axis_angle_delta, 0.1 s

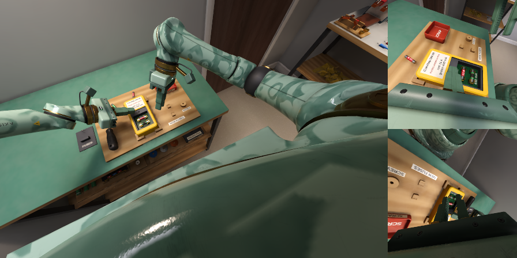R 428 -34 138, -26 46 -85, -70 52 50, 19. L 499 83 75, 13 -81 -58, -99 -16 1, 0. Camera 126 -26 536, 37 -18 -91, -44 -90 0

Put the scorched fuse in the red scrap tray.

right position: 0.9 3.1 -0.3; rotation: -0.39 -0.49 0.78 18.7
left position: -0.1 0.0 0.0; rotation: -0.23 -0.13 0.97 0.1
